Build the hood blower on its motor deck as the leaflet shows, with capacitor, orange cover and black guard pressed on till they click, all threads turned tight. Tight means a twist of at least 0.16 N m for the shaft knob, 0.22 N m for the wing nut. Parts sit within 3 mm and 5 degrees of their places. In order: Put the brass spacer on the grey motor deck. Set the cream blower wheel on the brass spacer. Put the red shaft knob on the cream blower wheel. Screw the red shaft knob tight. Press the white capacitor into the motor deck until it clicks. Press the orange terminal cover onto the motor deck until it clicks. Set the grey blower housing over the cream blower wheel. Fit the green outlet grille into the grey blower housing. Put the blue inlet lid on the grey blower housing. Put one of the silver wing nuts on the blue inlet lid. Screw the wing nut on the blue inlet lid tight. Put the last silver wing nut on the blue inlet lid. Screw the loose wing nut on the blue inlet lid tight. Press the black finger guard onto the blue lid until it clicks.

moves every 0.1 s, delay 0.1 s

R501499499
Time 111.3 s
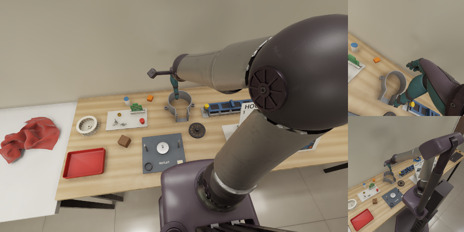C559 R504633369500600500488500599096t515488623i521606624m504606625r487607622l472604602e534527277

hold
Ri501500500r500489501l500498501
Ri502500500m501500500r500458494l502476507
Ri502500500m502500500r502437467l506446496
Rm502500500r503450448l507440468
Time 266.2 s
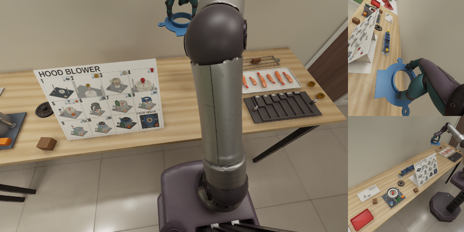C559 R511576401499600499406499535072t515505626i524592626m507592625r490542556l478541551e520540310

hold
hold
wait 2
B500503500
B499507500
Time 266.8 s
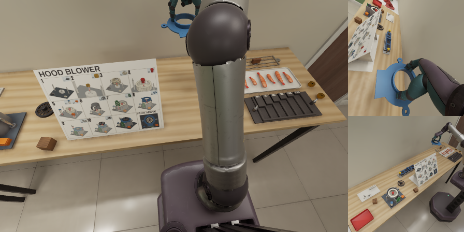C559 R513576399500600500406500534072t515505626i524592626m507592625r490542556l478541551e520539309

B499512500
B499517500
B499522500
B498526500
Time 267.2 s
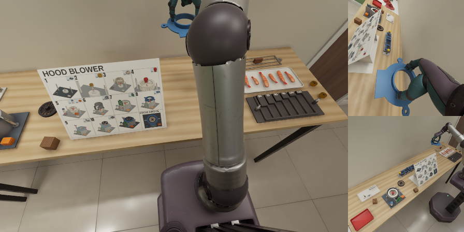C559 R513576399500600500406500534072t515505626i524592626m507592625r490542556l478541551e519539309

B497531500
B497535499
B497540499
B497544500
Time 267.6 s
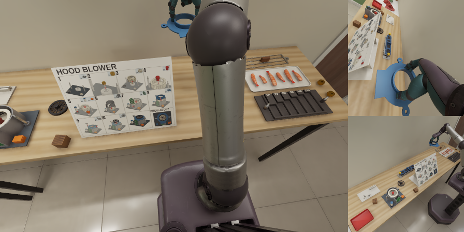C559 R513576399500600500406500534072t515505626i524592626m507592625r490542556l478541551e520539309

B496548500
B496552500
B496556499
B496559500
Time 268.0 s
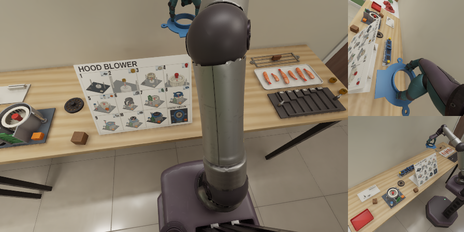C559 R513576399500600499406500534072t515505626i524592626m507592625r490542556l478541551e520539309

B495562499
B495565500
B495568499
B494570500
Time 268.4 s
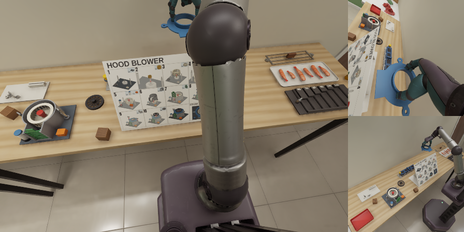C559 R513576399500600499406500534072t515505626i524592626m507592625r490542556l478541551e520539309

B494572499
B494574500
B495576499
B494578499
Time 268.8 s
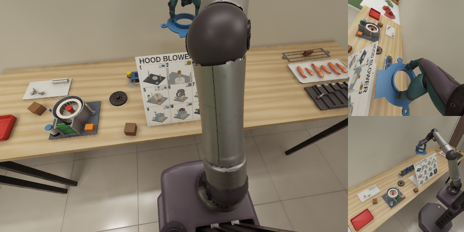C559 R513576399500600500406500534072t515505626i524592626m507592625r490542556l478541551e520539309

B494579499
B494579500
B494579500
B494579499
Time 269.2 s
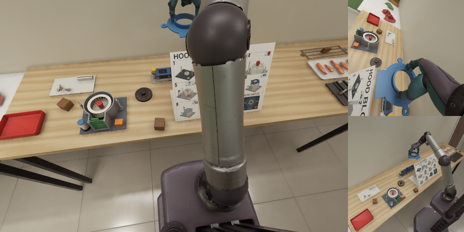C559 R513576399500600500406500534072t515505626i524592626m507592625r490542556l478541551e516539308

B494579499
B494578499
B494577500
B494576500
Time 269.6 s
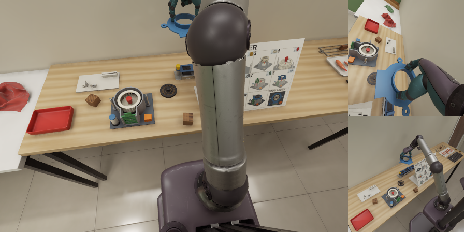C559 R513576399500600500406500534072t515505626i524592626m507592625r490542556l478541551e521539309

Rt505555485r500501499l500501500 B494575500
B494573499
B495571499
B495568499
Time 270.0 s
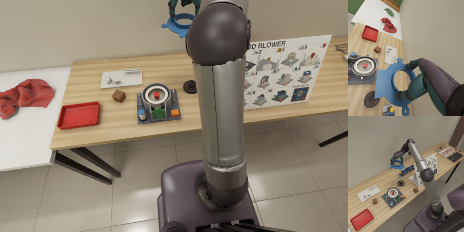C559 R513576399500600500406500534072t516505626i524592626m507592625r490543556l478542551e521539309

B495566500
B495563500
B496560500
B496556499
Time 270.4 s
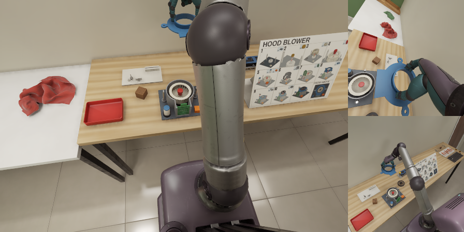C559 R513576399500600500406500534072t517505626i524592626m507592625r490543556l478542551e518539309

B496552499
B496549499
B496545500
B497541500
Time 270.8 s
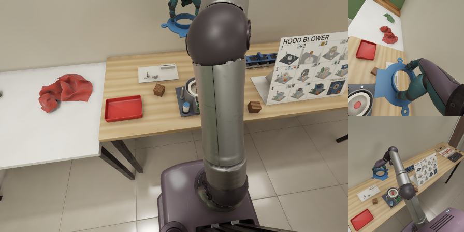C559 R513576399500600500406500534072t517505626i524592626m507592625r490543556l478542551e521539309

B497536500
B498532500
B498527500
B498522500
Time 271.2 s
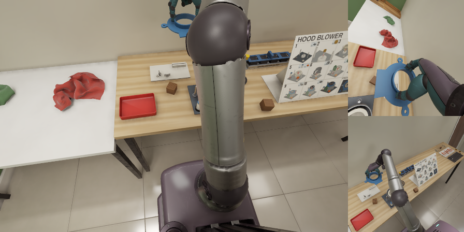C559 R513576399500600500406500534072t517505626i524592626m507592625r490543556l478542551e521539309

B498517500
B499513500
Rt503555485 B500508500
hold
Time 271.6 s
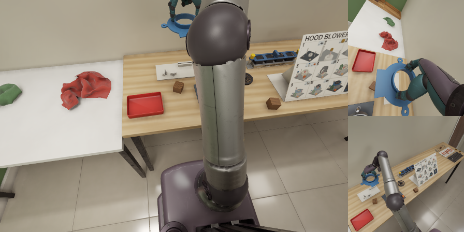C559 R513576399500600500406500534072t517505626i524592626m507592625r490543556l478542551e521539309

hold
hold
Rt502554487i497472498m499469494
hold
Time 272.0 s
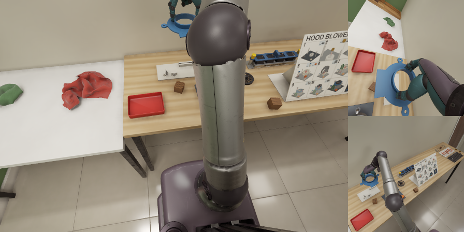C559 R513576399500600500406500534072t516505625i524592626m507592625r490543556l478542551e520539309

hold
Rt503555486
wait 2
R507505496
R515512493
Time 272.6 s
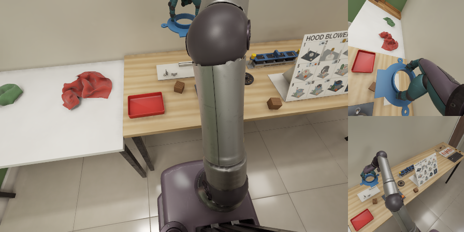C559 R513576399500600500406500534072t516505625i523591626m506591625r490543556l478542551e520539309

R528522488500501500500
R538530484
R546538480499502500500
R551544478
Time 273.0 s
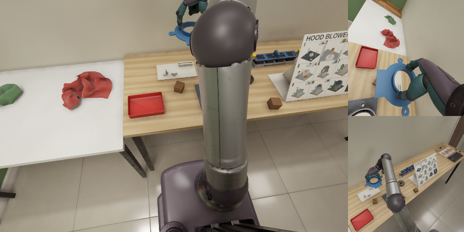C559 R522584396500600500406500535072t516505625i523591626m506591625r490543556l478542551e522537307

R554547477499502500500e509498500
R555548477
R553549478499501500500t502555485
R551551479499501500500
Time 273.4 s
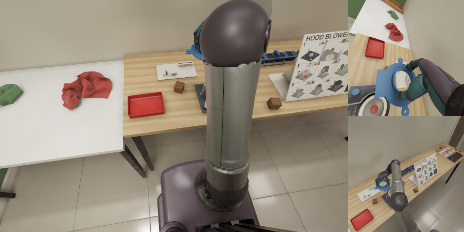C559 R541602388500600498407500537072t515505625i523591626m506591625r490543556l478542551e526536306

R547554480499502500500
R542555482e510511520
R532551485
R522544490
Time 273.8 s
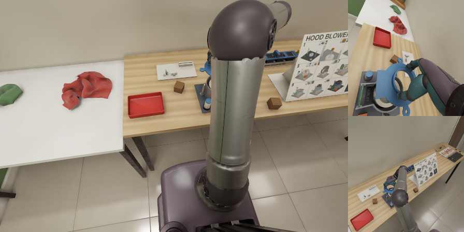C559 R554617383499600498408500538072t514505625i523591626m506592625r490543556l478542551e529538310

R512532494t504553487i499473498
R506521497
R501511498
R500504499t504552488i498474498m500470494
